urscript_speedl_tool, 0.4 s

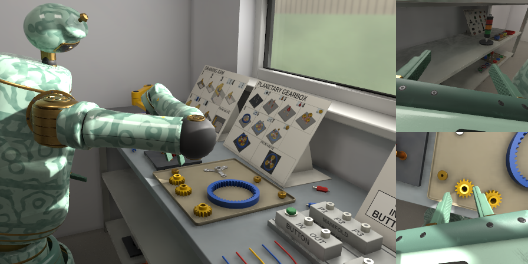R -66 429 1075, 21 95 25, 78 -1 -62, 41. L -479 669 1342, 95 7 -32, -32 25 -91, 110. Base. Camera 1276, 0 30 95, 100 -1 0

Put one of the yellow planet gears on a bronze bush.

speedl(in_tool([-0.027, 0.007, 0.104, 0.00, 0.00, 0.00]), a=5) # right
rq_move(161) # right
speedl(in_tool([0.000, 0.000, 0.000, 0.00, 0.00, 0.00]), a=5) # left
rq_move(0) # left
set_base([0.000, 0.000, 0.000])
